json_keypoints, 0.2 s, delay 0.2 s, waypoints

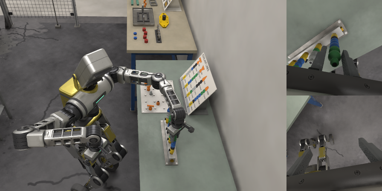R 335 -315 1094, 0 0 -100, 0 -100 0, 110. L 558 96 963, 0 0 -100, -25 -97 0, 36. Base. Camera 829 -810 2193, -34 63 -70, 86 50 3
{"right": {"points": [334.5, -314.9, 1214.0, 334.6, -249.9, 1093.9, 334.5, -379.9, 1094.0]}, "left": {"points": [558.1, 95.8, 1083.1, 551.4, 68.9, 963.1, 565.4, 122.8, 963.1]}, "base": [0.0, 0.0, 0.000]}

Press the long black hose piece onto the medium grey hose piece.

{"right": {"points": [334.6, -315.0, 1213.2, 334.6, -250.0, 1093.2, 334.6, -380.0, 1093.2]}, "left": {"points": [559.3, 95.4, 1081.8, 551.2, 68.7, 961.8, 565.1, 122.7, 961.8]}, "base": [-0.2, 0.0, 0.000]}
